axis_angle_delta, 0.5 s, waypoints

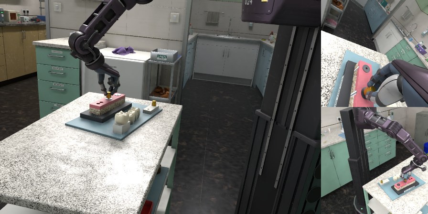R 440 -316 84, -4 -1 -100, -93 -37 4, 7, tips 12 30 104, 20 48 106, 5 50 105, -8 36 47, -18 35 43. Base. Camera 576 610 360, -32 -89 -32, -95 31 8

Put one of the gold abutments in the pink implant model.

position: -0.2 -0.2 -0.1; rotation: -0.02 -0.06 -1.00 63.4; gripper: 0.0; thumb: 0.3 1.5 -0.6; index: -0.1 -0.7 -0.3; middle: 0.0 -0.8 -0.3; ring: 0.0 -0.1 0.0; little: 0.0 0.0 0.0
base: 0.0 0.0 0.0
